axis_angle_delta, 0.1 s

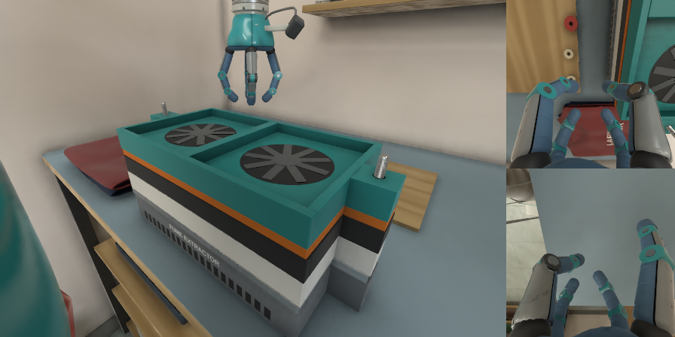R 398 -115 229, 0 0 -100, 80 -61 0, 20, tips 0 -20 123, 75 0 122, 0 14 124, -32 0 123. L 443 401 172, -1 0 -100, -62 -78 0, 43, tips 0 28 123, 29 0 123, 0 -28 123, -28 0 123. Base. Head 47 27. Camera 139 67 248, 61 65 -45, 73 -68 0

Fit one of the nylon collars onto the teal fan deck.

right position: 0.0 0.0 0.0; gripper: 2.1; thumb: 0.0 0.0 0.0; index: 0.0 0.0 0.0; middle: 0.0 0.0 0.0; ring: 0.0 0.0 0.0
left position: 2.7 2.2 -1.2; rotation: 0.65 -0.76 0.04 0.2; gripper: 4.3; thumb: 0.0 0.0 0.0; index: 0.0 0.0 0.0; middle: 0.0 0.0 0.0; ring: 0.0 0.0 0.0
base: 0.0 0.0 0.0
head: -0.2 0.0
